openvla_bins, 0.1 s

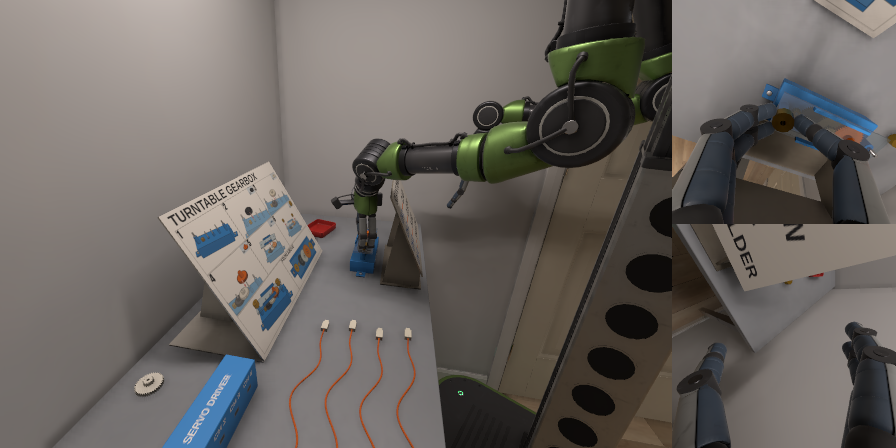R 309 -119 951, -64 52 56, -62 -78 1, 126, tips 0 -75 146, 12 74 147, -12 74 147. L 71 48 803, -1 92 39, -13 -38 91, 19, tips 0 19 145, 12 -17 146, -12 -17 146. Base. Camera 443, 1 -92 -39

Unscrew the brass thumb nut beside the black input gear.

128 128 128 128 128 128 255 128 128 128 128 128 128 128 128 128 129 128 128 128 166 145 49 128 128 128 128 127 128 128 127 128 128 128 128
